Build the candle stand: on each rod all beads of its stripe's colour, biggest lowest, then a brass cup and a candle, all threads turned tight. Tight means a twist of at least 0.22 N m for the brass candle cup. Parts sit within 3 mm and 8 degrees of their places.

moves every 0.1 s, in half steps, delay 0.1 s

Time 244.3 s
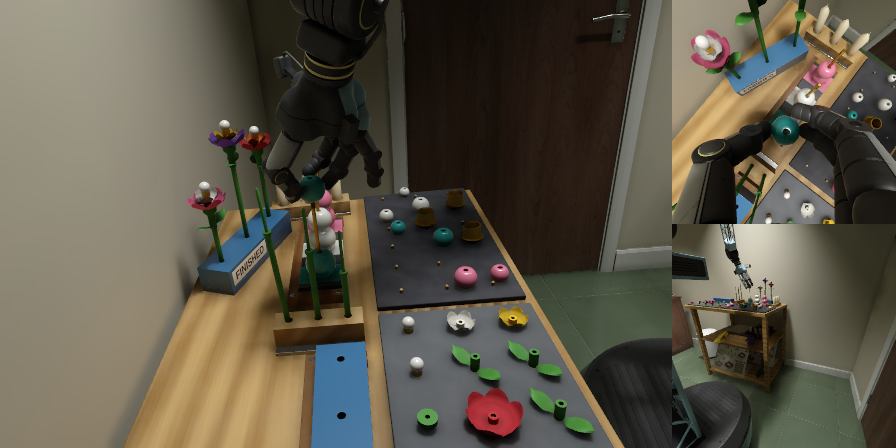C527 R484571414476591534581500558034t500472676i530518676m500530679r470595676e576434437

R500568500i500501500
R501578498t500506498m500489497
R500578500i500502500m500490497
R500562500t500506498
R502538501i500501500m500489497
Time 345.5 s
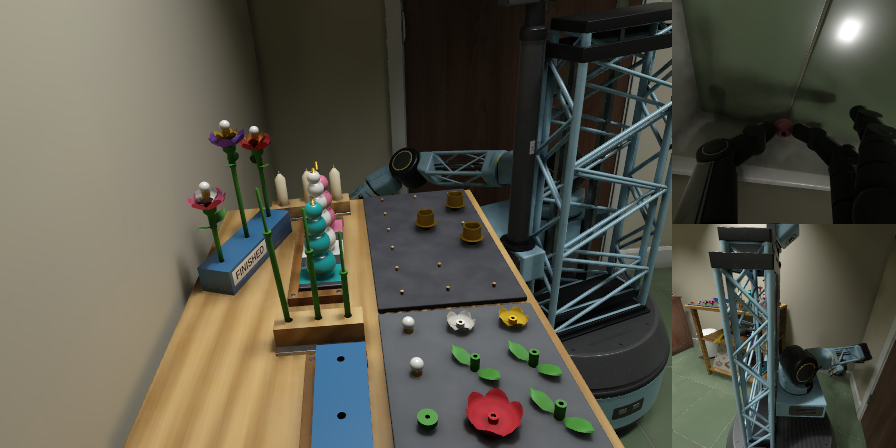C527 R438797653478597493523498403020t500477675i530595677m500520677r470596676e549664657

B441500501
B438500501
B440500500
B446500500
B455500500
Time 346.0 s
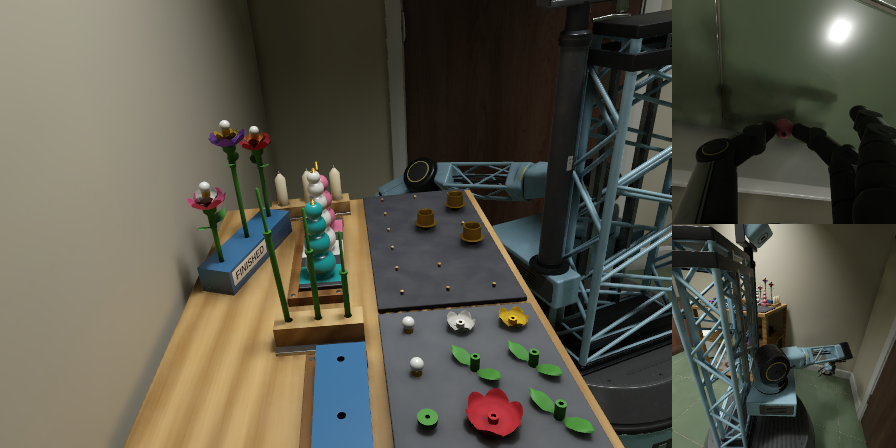C527 R448797623478597493523498403020t500477675i530595677m500520677r470596676e558664628

B467500501
B481500501
hold
hold
hold
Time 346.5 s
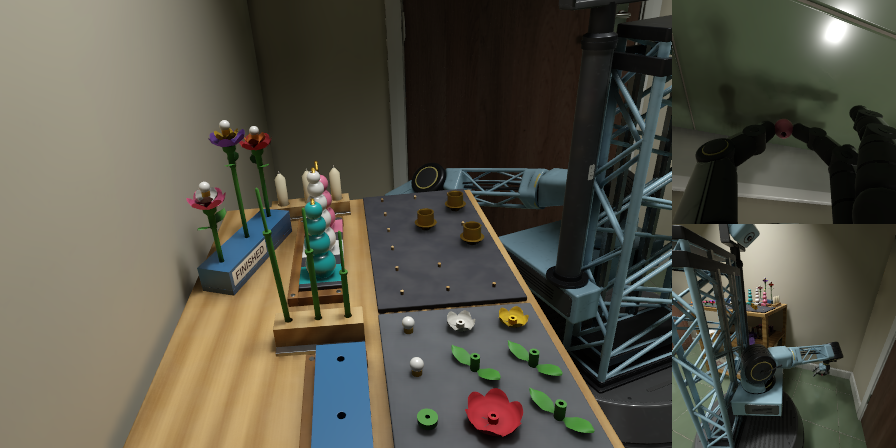C527 R451797614478597493523498403020t500477675i530595677m500520677r470596676e561664619

hold
R502492496
R505482494500498500500
R510466489500496500500
R515454483500494500500
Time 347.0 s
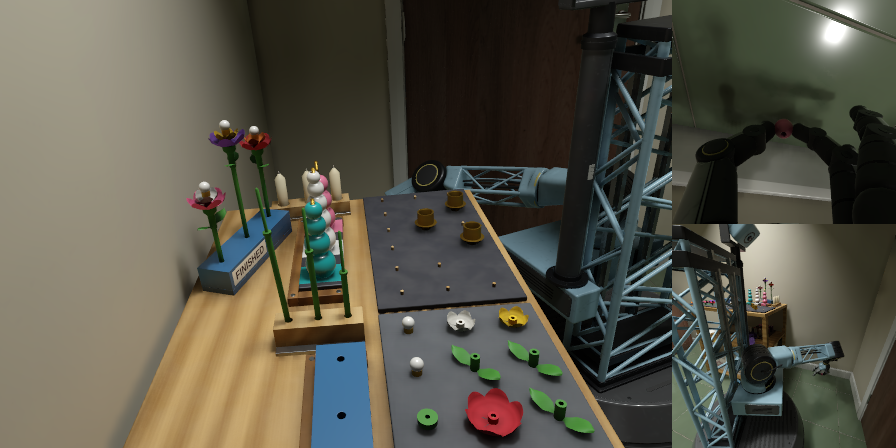C527 R452794613478597493524498403020t500477675i530595677m500520677r470596676e562660620

R516436477500492500500
R522424473498490499500
R527414469498490499500
R529410468499490497500
R531406469499488497500
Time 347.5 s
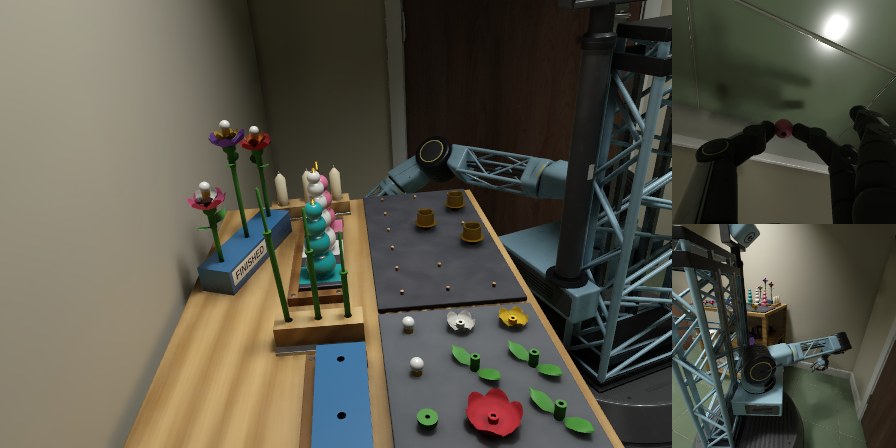C527 R458774606479597491532499405020t500477675i530595677m500520677r470596676e567640626

R533402469498486499500
R537396471498486499500
R537394471498486499500
R537394471498486499500
R539394470498484499500
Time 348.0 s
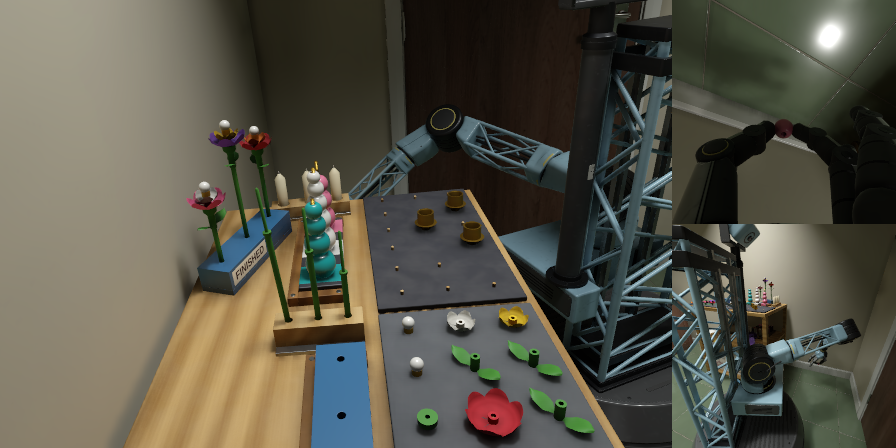C527 R468748598479597489544499410020t500477675i530595677m500520677r470596676e576617630

R539394470498484499500
R539394470498484499500
R539394470498486499500
R538392472498486499500
R538392472498484499500
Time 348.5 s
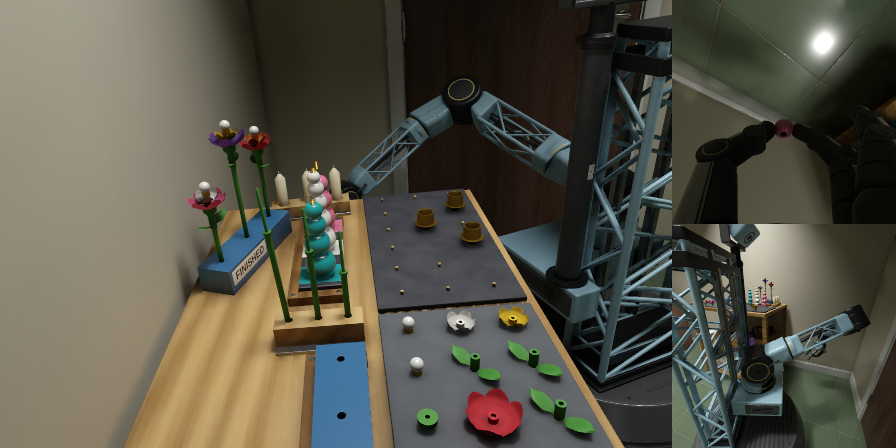C527 R478720590481597486555499417020t500477675i530595677m500520677r470596676e589597632

R539394470497484501500
R539394470497486501500
R538392472498486499500
R538392472498484499500
R538394472498484499500
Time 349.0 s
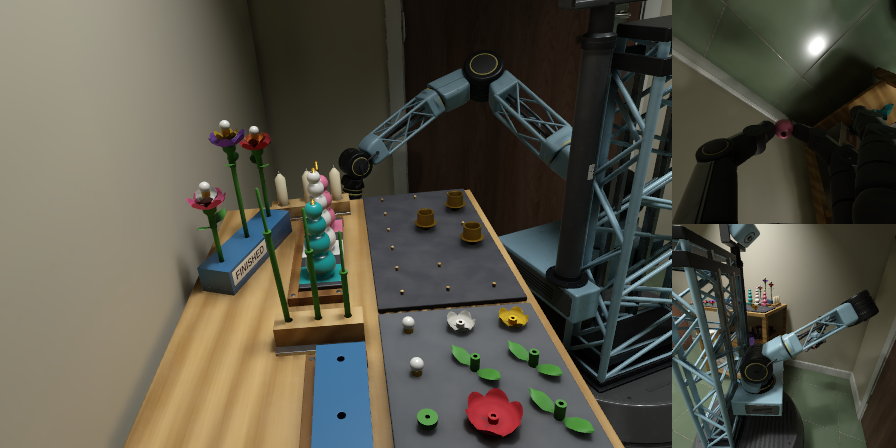C527 R489692583482597483566499425020t500477675i530595677m500520677r470596676e603582631

R537396471498486499500
R534400472498486499500
R529414477498488499500
R525430481498490499500
R518452487498492499500
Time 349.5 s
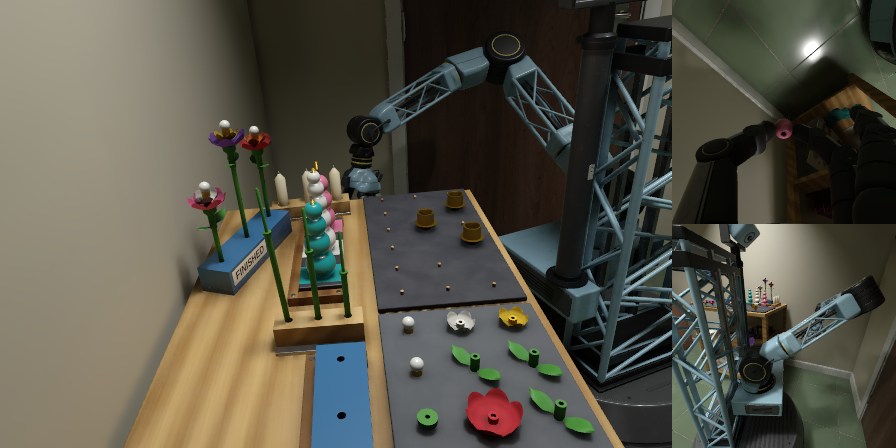C527 R497669576484597481574499433020t500477675i530595677m500520677r470596676e614571628

R511468492
R504484496498498499500
hold
hold
hold
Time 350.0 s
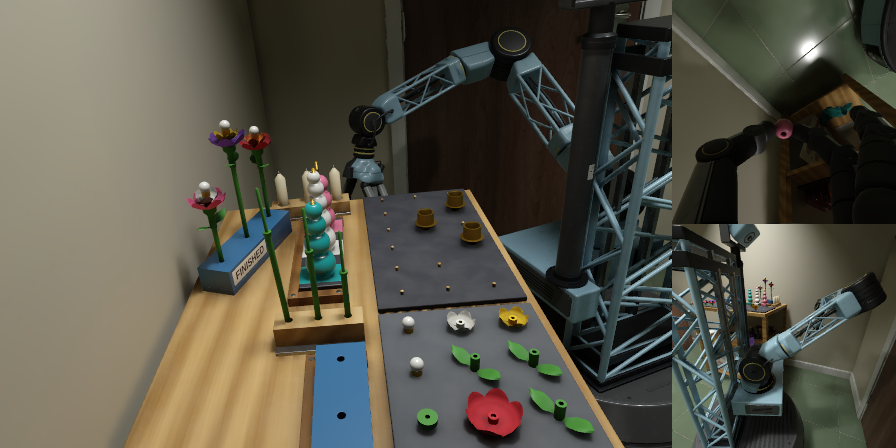C527 R499665575484597480575498434020t500477675i530595677m500520677r470596676e616570628

R500498500
R500492500e501490498
R500482500e501480498
R500476500e500474500
R499472502e499470502
R500464500e499464502
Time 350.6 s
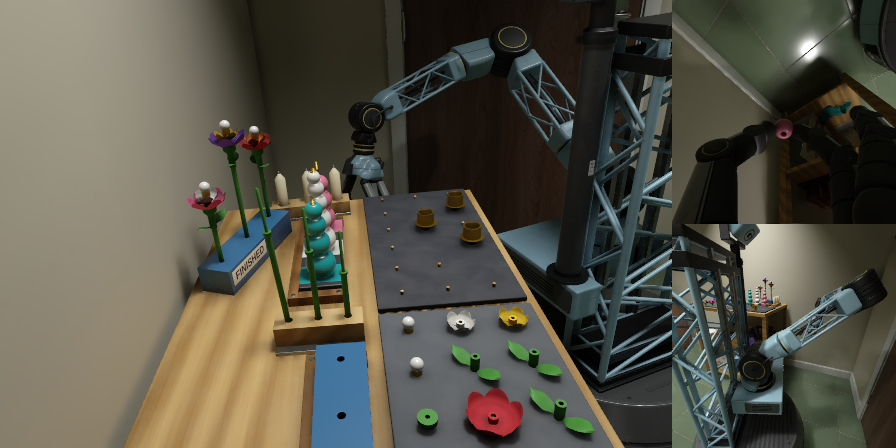C527 R499661575484597479575498434020t500477675i530595677m500520677r470596676e616565628

R500458500e500458500
R500452500e501456498
R500448500e504454497
R502450501e503456499
R500454500e502456501
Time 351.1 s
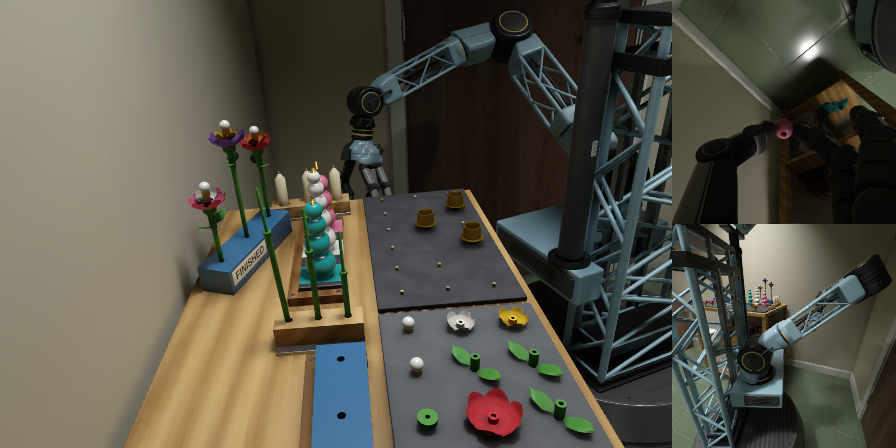C527 R499649575484597480575498434020t500477675i530595677m500520677r470596676e616553628

R500458500e500456500
R501458498e500458500
R500458500e500460500
R500460500e500460500
R500458500e500458500
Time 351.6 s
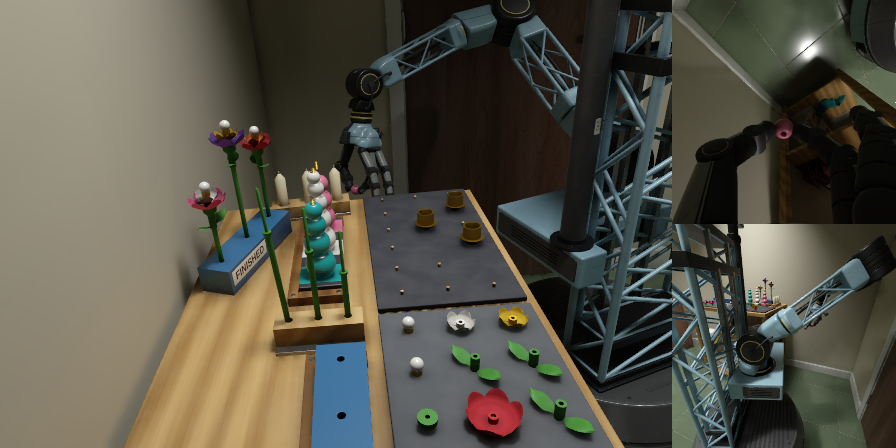C527 R499637575484597480575498434020t500477675i530595677m500520677r470596676e616542628

R500460500e500458500
R500456500e500458500
R500458500e500458500
R502458501e500458500
R500460500e499460502
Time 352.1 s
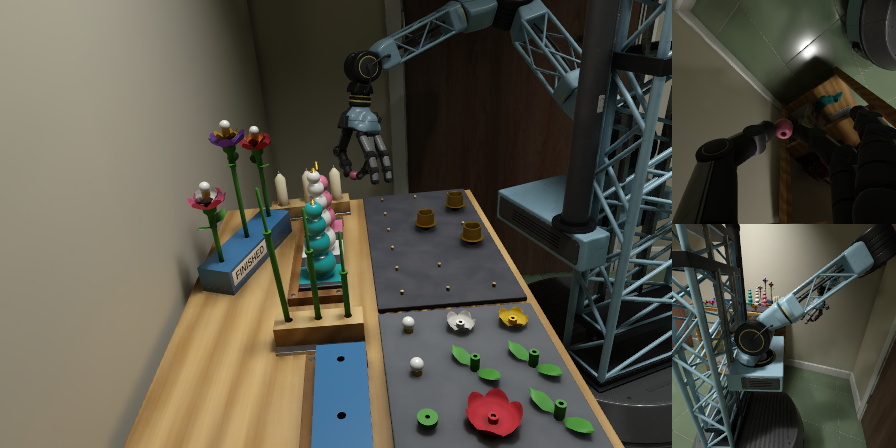C527 R499626575484597480575498434020t500477675i530595677m500520677r470596676e616531628

R500456500e500458500
R500456500e500458500
R500458500e500458500
R500460500e500458500
R501458498e500458500
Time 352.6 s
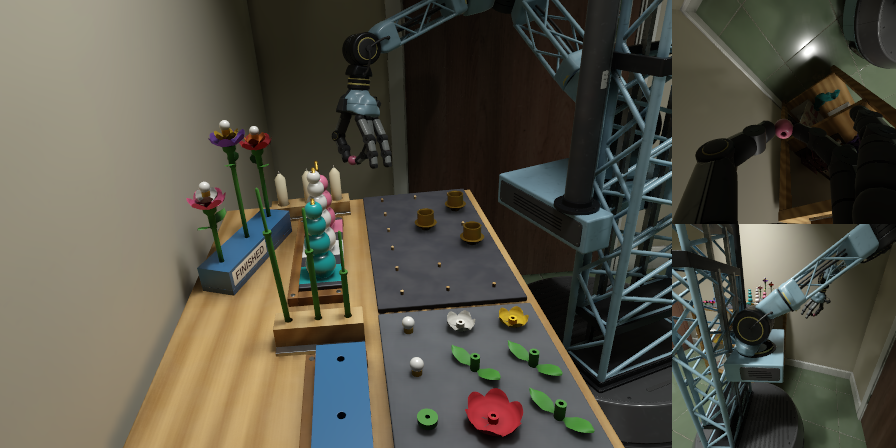C527 R499615575484597479575498434020t500477675i530595677m500520677r470596676e616520628

R503458499e500458500
R502456501e500458500
R500456500e500458500
R500458500e500458500
R500460500e500458500
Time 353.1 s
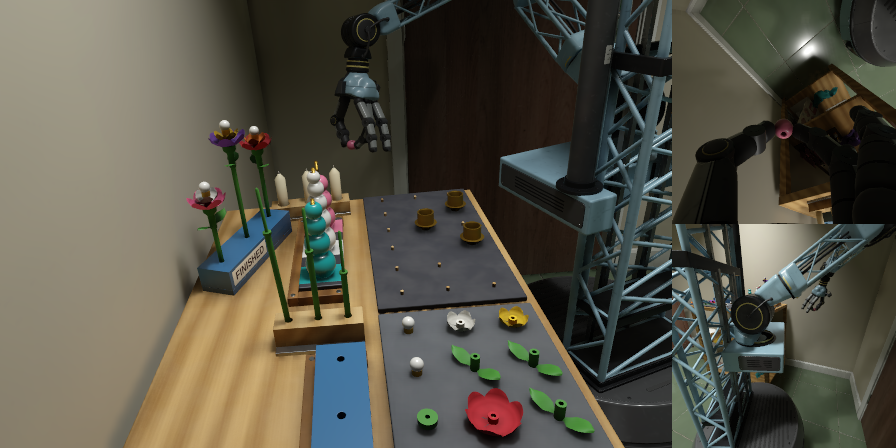C527 R499604575484597480575498434020t500477675i530595677m500520677r470596676e616509628

R500458500e500458500
R500458500e500458500
R500458500e500458500
R500460500e500458500
R500458500e500458500
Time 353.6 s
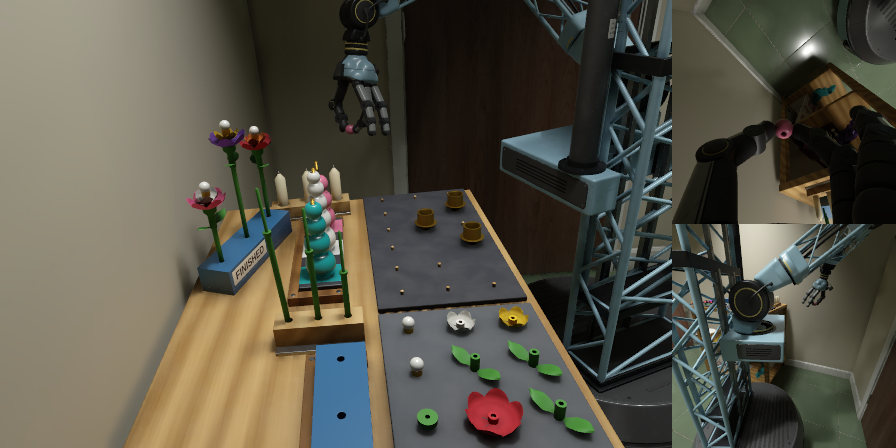C527 R499593575484597479575498434020t500477675i530595677m500520677r470596676e616498628

R500458500e500458500
R500456500e500458500
R500458500e500458500
R500458500e500458500
R502458501e500458500
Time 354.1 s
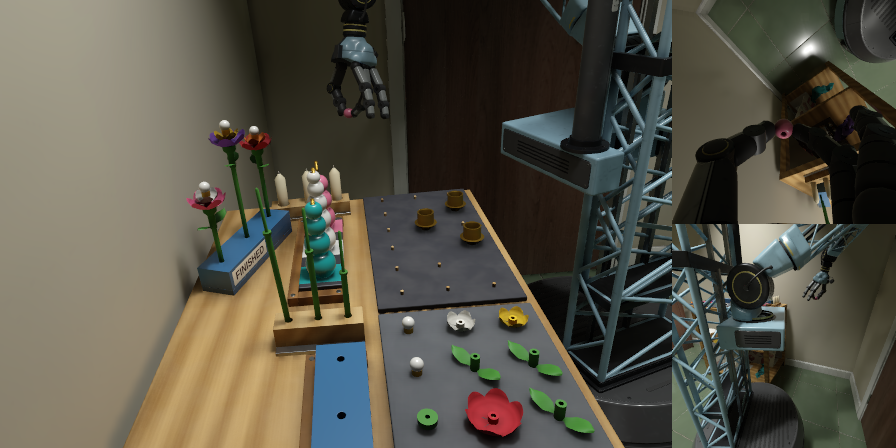C527 R499582575484597479575498434020t500477675i530595677m500520677r470596676e616487628

R502458501e500458500
R500458500e500458500
R500458500e500460500
R501460498e500460500
R500464500e499462502
